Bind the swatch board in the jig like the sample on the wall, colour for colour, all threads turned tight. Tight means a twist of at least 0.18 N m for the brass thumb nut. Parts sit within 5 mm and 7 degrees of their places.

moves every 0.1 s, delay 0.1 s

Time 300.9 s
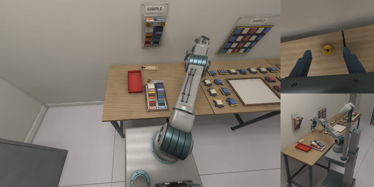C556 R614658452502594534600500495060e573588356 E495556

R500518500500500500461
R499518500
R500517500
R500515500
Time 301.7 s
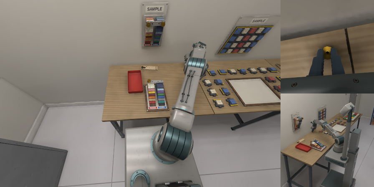C556 R614669452502594534600500495013e573593356 E495556

R500501494
R500501492
R500500492
R500500494
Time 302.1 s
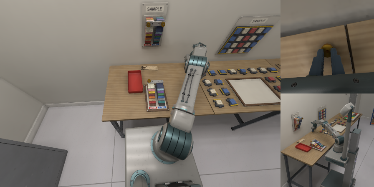C556 R614670450502594534600500495013e573589356 E495556

hold
hold
hold
R500494500499503500500
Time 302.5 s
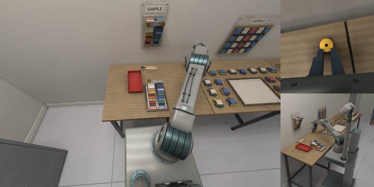C556 R614670448502594534600500495013e572587355 E495556

R500488500498507500500
R500481501497513501500
R499478501496517501529
R500481501496515501500
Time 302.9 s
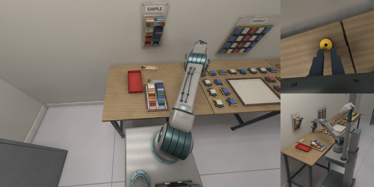C556 R614663449506595529598500479030e569586356 E495556

R499488500497510501500
R500496499498505500500
hold
hold
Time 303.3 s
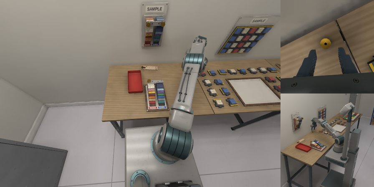C556 R614660449509596526595499469042e568587357 E495556

hold
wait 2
R500505504502494500471
R501511507504488500500
R501515508504485499500
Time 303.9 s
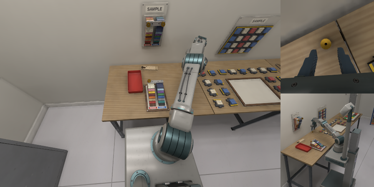C556 R614661450507596528597500475013e570588357 E495556

R500515507504485499500
R499514505503488500500
R500512503502493500500
R500510502501497500500
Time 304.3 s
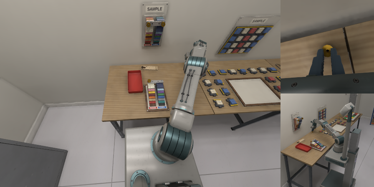C556 R614666452502594533600500492013e573592356 E495556

R500507500
R501503498
R500501495
R500501494
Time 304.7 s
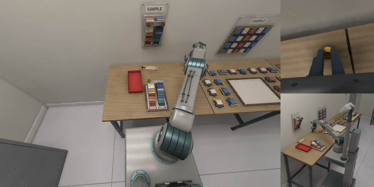C556 R614669452501594534600500495013e573593357 E495556

R500501492
R500500493
R500499494
hold
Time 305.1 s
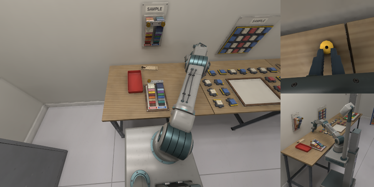C556 R614669449502594534600500495013e573588355 E495556

hold
hold
R500495500499503500500
R500489500498507500500
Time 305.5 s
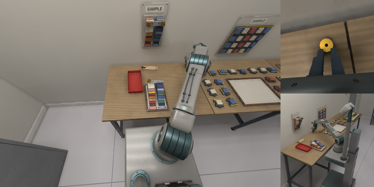C556 R614669449502594533600500493013e572587355 E495556

R500481501497512500500
R499478501496516501529
R499481501496515501500
R500489500497511500500
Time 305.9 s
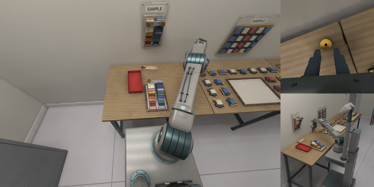C556 R614661449507596529597500476039e570586356 E495556

R500496500
hold
hold
hold
hold
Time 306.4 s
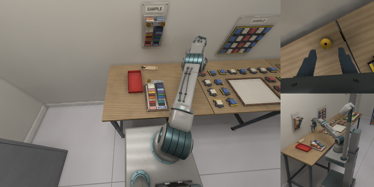C556 R614660449509596526595499470042e568587357 E495556

hold
R500500502
R501502505501500500500
R501504506502500500500
R500507506
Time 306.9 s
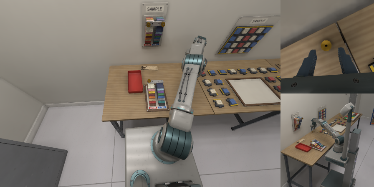C556 R614660450509596527595500470042e569588357 E495556

R500511506501500500500
R500516506501500499500
R500518504
R500517502501500500500
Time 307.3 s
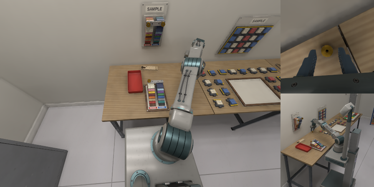C556 R614665453510595529595500470042e569594358 E495556

R500516500
R500513500
R499507500
R500504500
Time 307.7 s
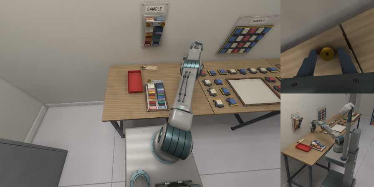C556 R614671453509595529595500470042e570597359 E495556

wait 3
R500500500500500500460
R500500500500500500460
R500500500500500500460
hold
hold
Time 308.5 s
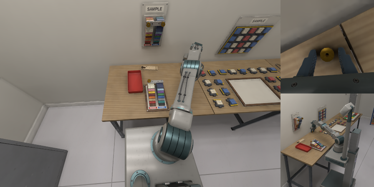C556 R614672453509595529595500470042e570598359 E495556

hold
R500500500500500500467
hold
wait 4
R497495497
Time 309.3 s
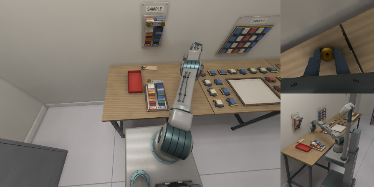C556 R614672453509595529595500470025e570598359 E495556

R494489494500499500500
R487478489500498500500e483458496
R482470482500497500500
R475463476500496500500
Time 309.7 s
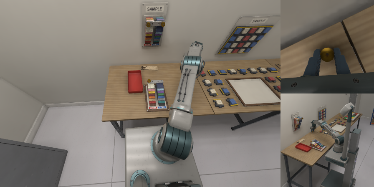C556 R610666449509595529596500472025e564582357 E495556

R471461471500496500500
R468461469499496500500
R467463468499495500500
R467470468499495500500
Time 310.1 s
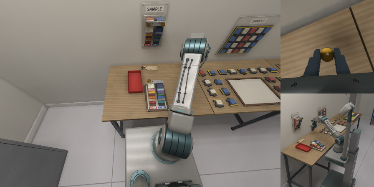C556 R600652440507595530597500477025e557562350 E495556

R467479468499495500500
R467489469499495500500
R467495469500496501500
R467499469500496501500
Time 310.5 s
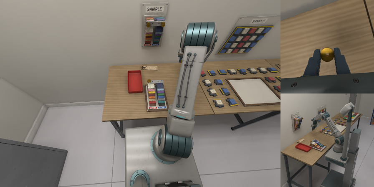C556 R586643426506595530599499484025e549545338 E495556

R468500468499495500500
R468500468499495500500
R467500469499495500500
R467500469500495500500
